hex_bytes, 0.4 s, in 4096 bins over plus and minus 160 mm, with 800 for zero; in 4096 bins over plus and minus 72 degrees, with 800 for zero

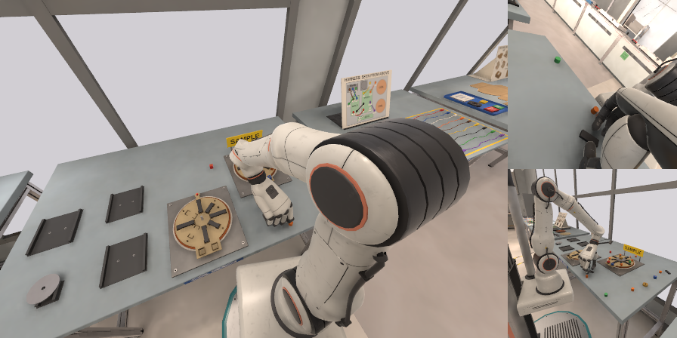R 83 626 330, 0 100 0, 72 0 -70, 13, tips 24 43 154, 24 90 157, 9 62 106, -14 57 94, -31 56 84. Base. Head -8 47. Camera 631, 0 73 68, 100 0 0

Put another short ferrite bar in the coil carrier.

7FE7F9856800800800EAE8008218008037F17FC800800800800800800800800800800800800800800
